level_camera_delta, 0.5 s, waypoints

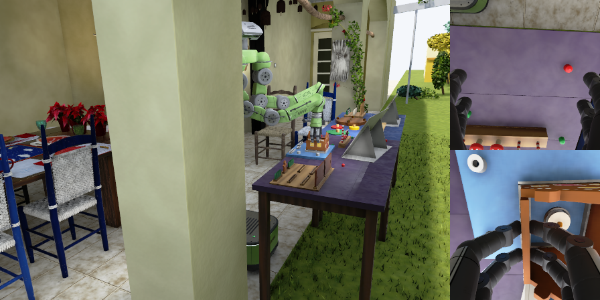R 557 550 2085, 0 100 1, 46 -1 89, 2, tips 18 -8 146, 18 10 147, -18 10 146, -18 -8 146. L 671 517 2483, 0 100 0, 47 0 88, 126, tips 18 74 147, 18 -74 147, -18 -74 147, -18 74 147. Base. Camera 1447, -1 27 96, 100 4 0

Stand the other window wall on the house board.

R500506500501501500498t500517492i500475487m500477488r500521488 L500500500500500500500 B500500500
